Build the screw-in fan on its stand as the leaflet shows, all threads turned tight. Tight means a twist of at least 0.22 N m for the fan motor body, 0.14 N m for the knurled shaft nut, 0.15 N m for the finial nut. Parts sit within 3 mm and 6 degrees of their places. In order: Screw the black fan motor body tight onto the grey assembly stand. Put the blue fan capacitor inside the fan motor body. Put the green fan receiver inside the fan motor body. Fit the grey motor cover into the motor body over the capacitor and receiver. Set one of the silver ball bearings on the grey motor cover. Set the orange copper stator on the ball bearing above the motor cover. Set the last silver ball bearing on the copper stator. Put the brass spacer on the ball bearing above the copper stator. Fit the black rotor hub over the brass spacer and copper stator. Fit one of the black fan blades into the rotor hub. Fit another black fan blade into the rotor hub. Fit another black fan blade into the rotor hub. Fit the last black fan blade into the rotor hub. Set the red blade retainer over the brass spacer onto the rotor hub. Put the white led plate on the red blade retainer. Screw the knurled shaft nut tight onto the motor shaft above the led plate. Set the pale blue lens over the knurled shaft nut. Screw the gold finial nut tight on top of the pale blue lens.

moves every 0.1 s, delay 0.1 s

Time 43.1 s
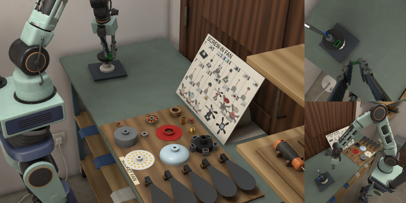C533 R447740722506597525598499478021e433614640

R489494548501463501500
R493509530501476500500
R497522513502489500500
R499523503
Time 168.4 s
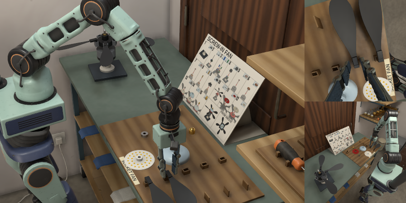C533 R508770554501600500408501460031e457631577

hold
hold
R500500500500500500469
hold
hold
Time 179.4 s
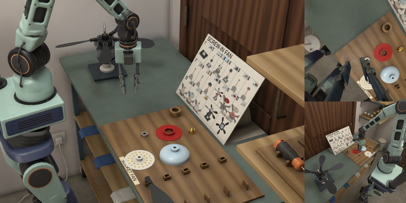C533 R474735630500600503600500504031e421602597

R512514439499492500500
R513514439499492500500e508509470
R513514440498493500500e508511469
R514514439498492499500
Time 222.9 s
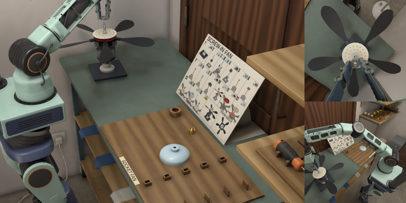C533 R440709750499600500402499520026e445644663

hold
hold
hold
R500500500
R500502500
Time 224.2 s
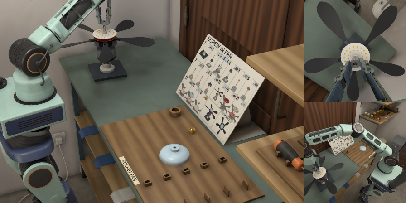C533 R440715751499600501402499521026e447646662

R500501500
R500506500
R500512500
R500515500
R500514499
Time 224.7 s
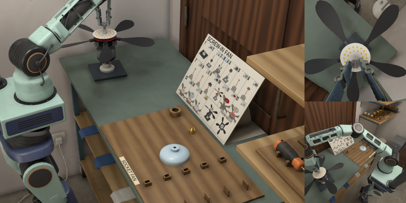C533 R440717751499600501402499521026e447646662

R500508499
hold
R500500500
hold
hold
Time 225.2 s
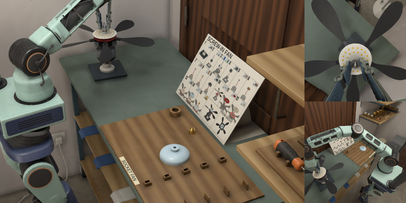C533 R440721751499600501402499521026e448648662

R500501500
R500502500
R500503500
R500503500
R500503499
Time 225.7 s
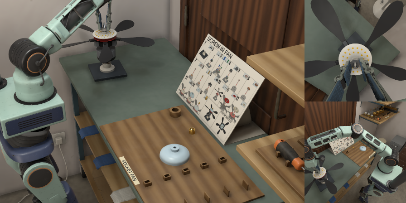C533 R440722751499600501402499521026e448648662

R500500500
hold
hold
hold
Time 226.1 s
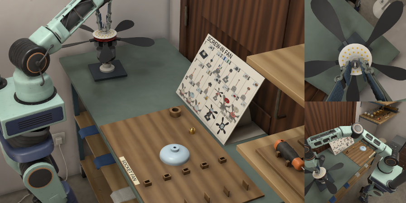C533 R440722751499600501402499521026e448648662

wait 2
R500500499500524500500
R500500499499547500500
R500500500499555500500
R500500500500556499500e494493501
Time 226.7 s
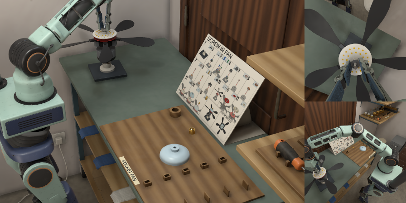C533 R440722751499600501415499553025e447646662

R500500500500556499500
R500500500500556500500
R500500500500555500500
R500500499500556500500
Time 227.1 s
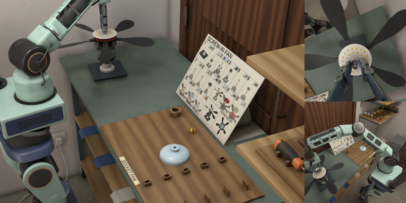C533 R439722751499600501483499599025e444642663

R500500499500556500500
R500500499500556500500e492493501
R500500499500555500500
R500500499500555500500
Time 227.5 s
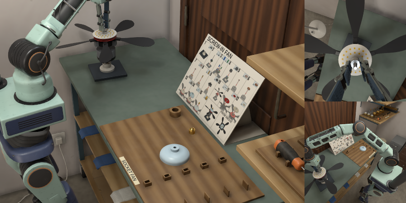C533 R439722751499600501563500577025e439638663

R500500499500556500500
R500500499500556500500
R500500499500556500500e492493501
R500500498500555500500
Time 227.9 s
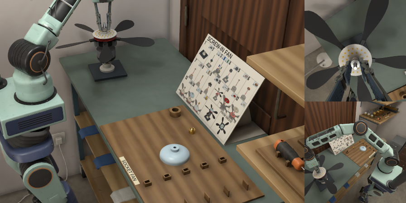C533 R440722751499600501600501503025e434635664

R500500498500556500500
R499500499499556499500
R499500499499556500500
R499500499500556500500
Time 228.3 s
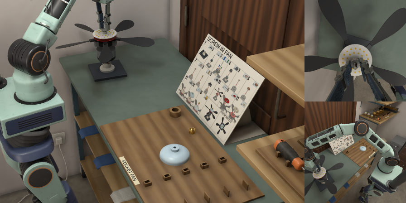C533 R440722751500600501569501428025e430632665

R499500499500555499500e490496501
R499500499500556500500
R499500499500555500500
R499500499500556500500
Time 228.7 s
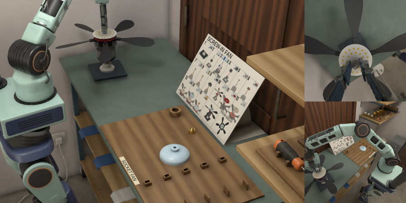C533 R440722751500600501491501400025e425630666

R499500499500555500500
R499500499500555500500
R499500500500555500500
R499500500500553500500
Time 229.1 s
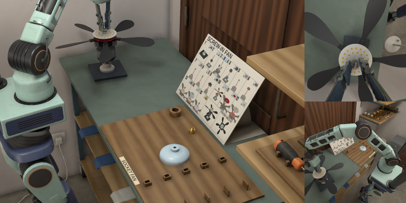C533 R440722751500600501419500441025e420629667

R499500500500541499500e494499502
R499500500500527499500
R500500500500521500500
R499501499500520500500e488499504
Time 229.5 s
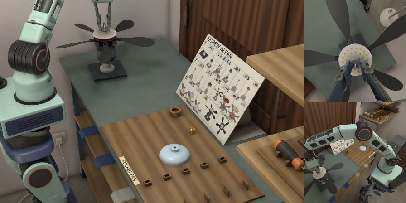C533 R440722751500600501400500499025e417628668

R499501499500519500500e472500509
R499500500500516500500e468501511
hold
hold
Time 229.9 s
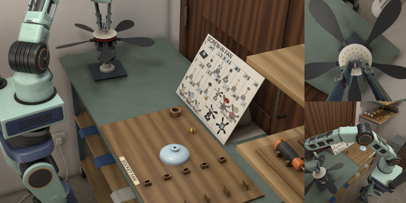C533 R440722751500600501404500527025e408628671

R500500500500500500500
hold
R500500500500500500514
hold
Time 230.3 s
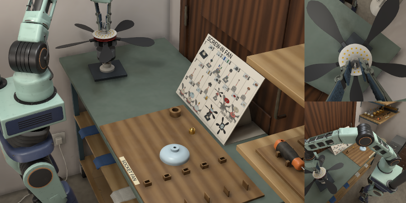C533 R440722751500600501404500529025e407628672

hold
hold
hold
hold
R500500500500489500500
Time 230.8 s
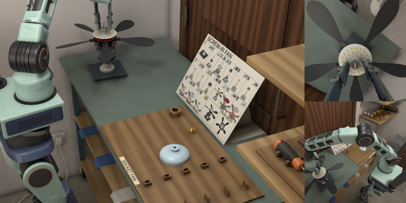C533 R440722751500600501404500529039e407628672

R500500500500468500500
R500500500500452500500
R500500500500446500500
R500500500500445500500
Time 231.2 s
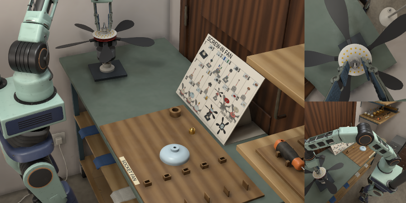C533 R439722751500600501401500486039e409628671

R500500500500445500500
R500500500500445500500
R500500500500444500500
R500500499500445500500
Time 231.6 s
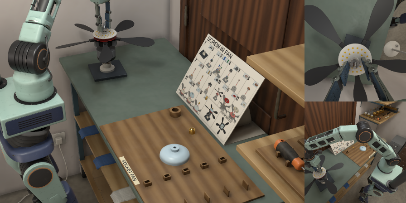C533 R439722751500600501444501417039e414628669

R500500499499446500500
R500499500499446500500
R500500501500445501500
R501500500500444501500
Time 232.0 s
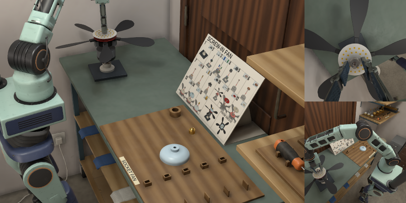C533 R439722751500600500523500403039e418628668

R501500500500445500500
R499500500500446500500
R499500500500445500500
R500500500500446500500
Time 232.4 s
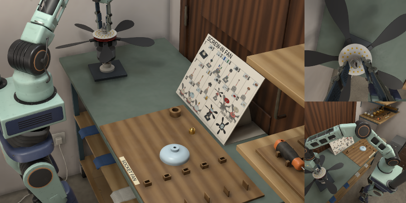C533 R439722751500600501588501453039e423629666

R500500500500446500500
R500500500500446500500
R500500500499445500500
R500501500499445500500e514509498
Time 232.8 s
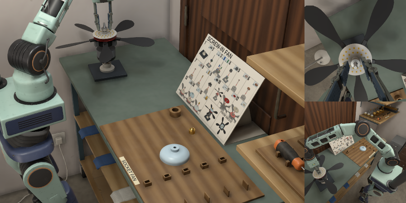C533 R439722751500600501594500533039e428631665

R500501500500445500500
R501500500500445500500
R500499500500445500500
R500500500500445500500
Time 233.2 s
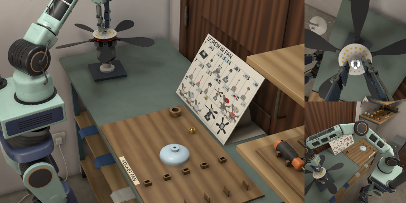C533 R440722751500600501538499592039e433634664

R500500499500445500500
R500500500500445500500
R500500500500445500500
R500501500500446500500
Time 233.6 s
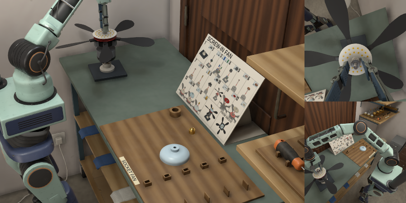C533 R440722751500600501457499590039e438636663

R500500500500445500500
R500500500499455500500e509510500
R500500500499478500500
hold
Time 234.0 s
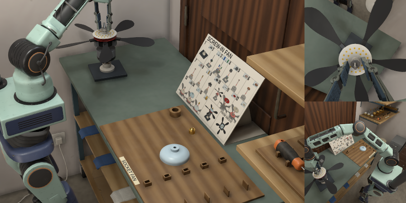C533 R440722750500600501406499535039e441640663

hold
hold
hold
R500500500500500500461
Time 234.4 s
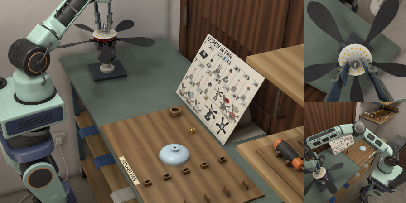C533 R440722751499600500405499530039e442641663

hold
hold
hold
hold
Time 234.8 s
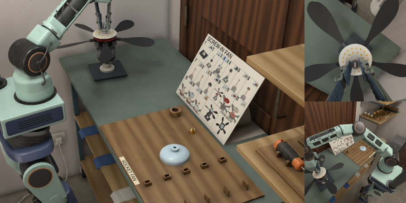C533 R440722751499600500405499530025e442641663

hold
R500500500500511500500
R500500500501533500500
R500500500501549500500
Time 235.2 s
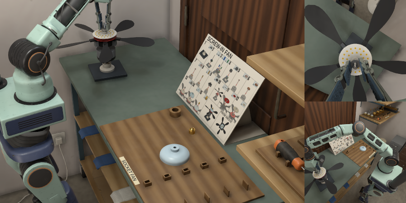C533 R440722751499600501410499543025e442640663

R500500500500554500500
R500500500500554500500
R500500500500555500500
R500500500500555500500
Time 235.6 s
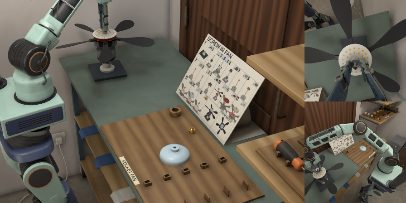C533 R439722751499600501468499595025e437636663

R500500500500555500500
R500500500500555500500e492495501
R500500499500555500500
R500500499500554500500
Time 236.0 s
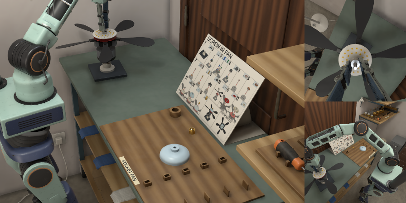C533 R439722751499600501550500587025e433634664

R500500499500555500500
R500500499500556500500
R500500499500554500500
R500500499500554500500
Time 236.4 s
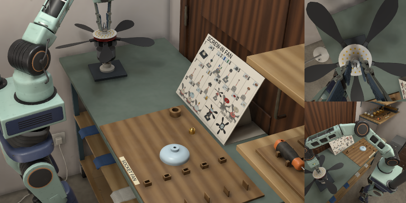C533 R440722751499600501598500521025e428631665

R500500499500555500500
R500501499500555500500
R499501499500556500500
R499501499500555500500
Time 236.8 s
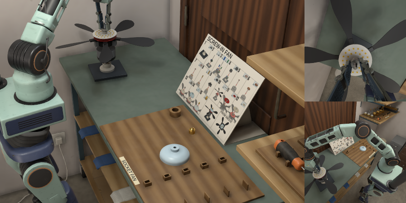C533 R440722751500600501581501442025e423630667

R499501499500554500500
R499501499500555500500e491498502
R499501499500555500500
R499501499500556500500
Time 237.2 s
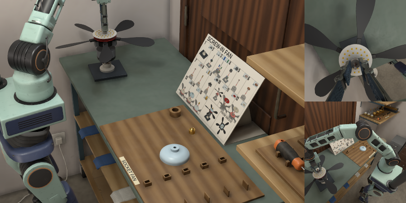C533 R440722751500600501512501401025e418628668

R499501499500555500500
R498501499500554500500
R498501499500555500500
R498501499500555500500
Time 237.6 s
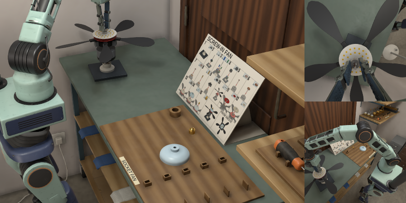C533 R440722751500600501434501425025e413628669

R499501499500555500500
R499501499500555500500
R499501500500556500500
R499501500500544500500
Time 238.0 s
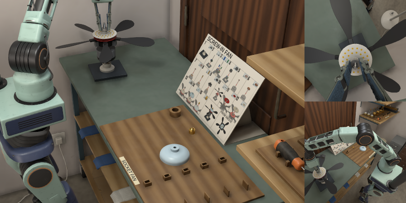C533 R440722751500600501400500499025e408628671

R499501500500522500500
hold
hold
R499501500500500500514
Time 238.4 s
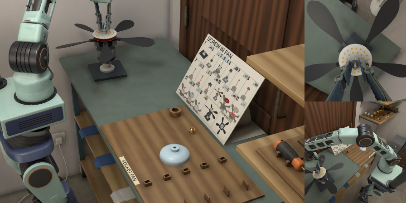C533 R440722751500600501404500529025e405629672

hold
hold
hold
R501499500500497500500
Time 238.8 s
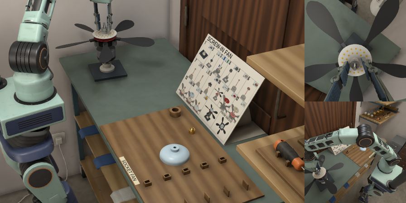C533 R439723751500600500404500529039e405629672

R501499500500479500500
R500500500500457500500
R501500500500448500500
R501500500500445500500
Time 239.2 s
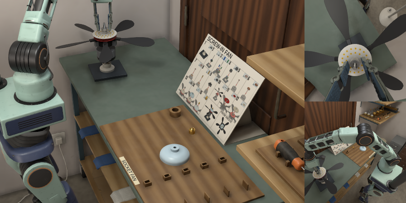C533 R439723750500600500401500486039e407628671

R501499500500444500500
R500500500500445500500
R500500500500446500500
R500500500500445500500
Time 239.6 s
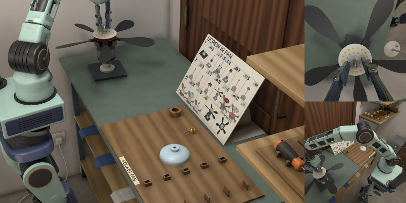C533 R439722751500600501444501417039e412628670

R500500500500445500500e515501496
R500500500499444500500
R500500500499445500500
R500500500500446500500
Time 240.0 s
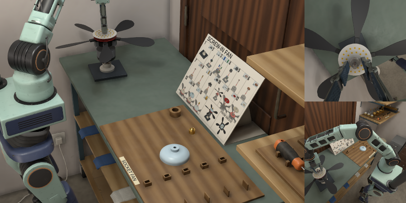C533 R440722751500600500525500403039e418628668

R500500500500446501500
R500500500500446501500
R500501500500446500500
R500501499500445500500
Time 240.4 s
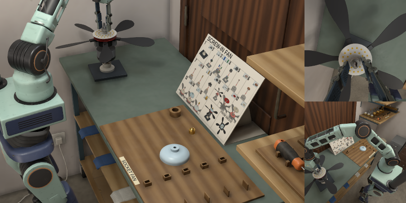C533 R439722751499600501588501452039e423629667

R500500500500445500500
R501500500500445500500
R500500500500445500500
R499500500500445500500
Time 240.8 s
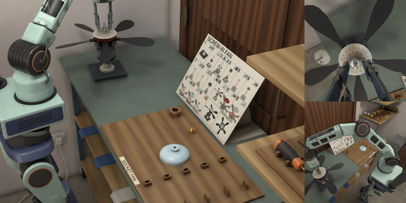C533 R440722751499600501594500534039e427631665

R500500500500446500500e513507498
R500500500500445500500
R501500500500446500500
R500500500500444500500
